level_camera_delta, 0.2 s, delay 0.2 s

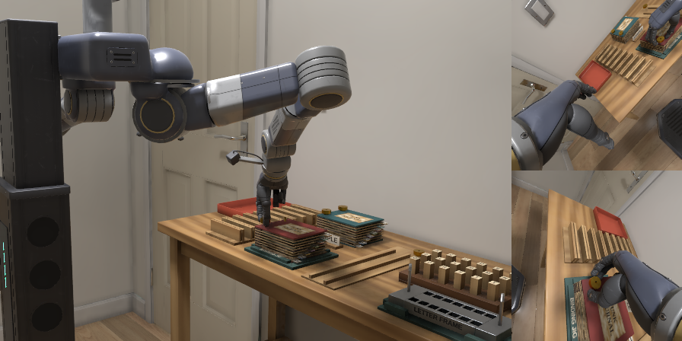R 30 368 1367, 0 100 -1, -8 1 100, 28, tips 14 25 124, 24 68 125, 6 68 125, -10 42 60, -22 41 54. L -266 184 1586, -10 99 -7, -92 -12 -37, 96, tips 15 12 123, 21 -106 124, 4 -106 125, -13 -107 122, -28 -104 102. Base. Camera 443, 0 18 98, 100 -2 0

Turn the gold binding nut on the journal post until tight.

R502500501500453501501t500500500i500501500m500499500r500500503l500500503 L500500500 B500500500
